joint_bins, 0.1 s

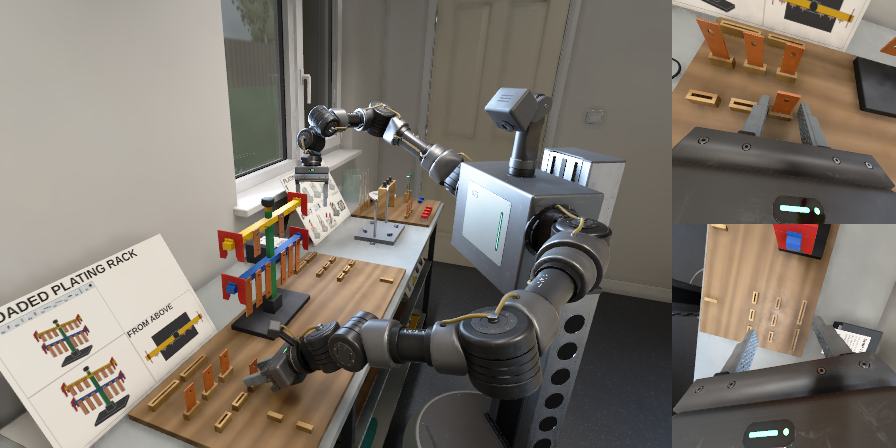R joints 130 44 -125 86 -68 44 50, 561 -338 250, 4 38 -92, 100 -8 1, 76. L joints 83 42 -102 87 -18 -14 95, 734 220 54, 71 -41 -57, -50 -86 0, 40. Torso joints 624. Base. Camera 672 915 654, -14 -92 -36, -99 15 1

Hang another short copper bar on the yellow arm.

128 128 128 128 128 128 128 177 128 128 128 128 128 128 128 1 128 128 128 128
